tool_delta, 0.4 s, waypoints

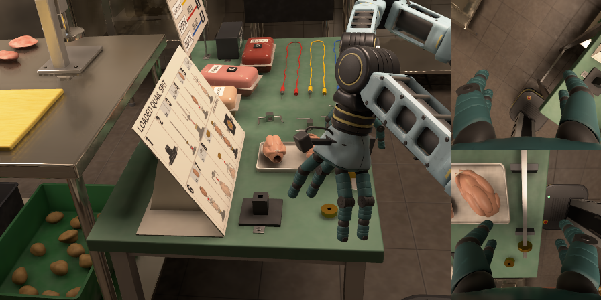R 240 640 1028, 1 100 0, 99 -1 -14, 103, tips 19 -59 132, 19 60 132, -19 60 132, -19 -60 132. L 111 517 631, -28 94 -20, -43 7 90, 112, tips 19 66 131, 19 -66 131, -19 -66 131, -19 66 131. Base. Camera 729, -5 53 85, 100 9 0

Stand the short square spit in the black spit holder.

R498498545501500501467t500517500i500483500m500483500r500517500 L500500500 B500500500
